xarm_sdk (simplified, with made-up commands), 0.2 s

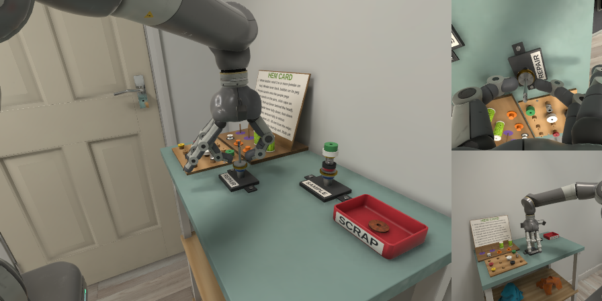R 546 122 56, 0 0 -100, -91 42 0, 28, tips 0 -27 158, 30 118 163, 0 24 160, -30 120 161. Base. Camera 293 -341 300, 40 84 -38, 89 -46 -8
arm.set_servo_cartesian([545.7, 121.9, 56.4, -180.0, 0.1, -114.8])
arm.set_gripper_position(154)
arm.move_thumb(0.0, -26.6, 158.2)
arm.move_index(30.3, 118.2, 162.5)
arm.move_middle(0.0, 24.3, 160.2)
arm.move_ring(-30.3, 119.8, 161.0)
base.move(0.0, 0.0, 0.0)

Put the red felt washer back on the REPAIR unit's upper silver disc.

arm.set_servo_cartesian([546.3, 122.8, 90.2, -179.9, 0.1, -114.8])
arm.set_gripper_position(155)
arm.move_thumb(0.0, -26.3, 158.3)
arm.move_index(30.3, 123.8, 157.5)
arm.move_middle(0.0, 24.4, 160.1)
arm.move_ring(-30.3, 123.4, 157.6)
